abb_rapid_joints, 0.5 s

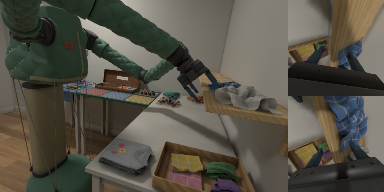R joints 104 39 -116 95 -125 47 -15, 988 -193 1091, 70 8 -71, 71 -2 70, 86. L joints 59 15 -50 88 -149 75 130, 982 -57 1096, 67 -26 -69, 70 -10 71, 76. Torso joints 754. Base. Camera 931 -849 1213, -29 92 -25, 94 32 8
T_ROB_R: MoveAbsJ [103.6,39.2,-115.5,94.5,-125.1,46.6,-15.0], vmax, fine, tool0;
T_ROB_R: g_MoveTo 86.3;
T_ROB_L: MoveAbsJ [59.2,15.1,-50.2,88.3,-148.5,75.4,129.5], vmax, fine, tool0;
T_ROB_L: g_MoveTo 76.4;
Set_torso [753.8];
Set_base [0.0,0.0,0.0];

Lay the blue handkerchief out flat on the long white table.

T_ROB_R: MoveAbsJ [103.5,39.0,-116.5,94.4,-126.0,45.9,-13.9], vmax, fine, tool0;
T_ROB_L: MoveAbsJ [58.6,15.1,-50.4,88.1,-149.0,74.7,129.5], vmax, fine, tool0;
Set_base [0.1,0.0,0.0];
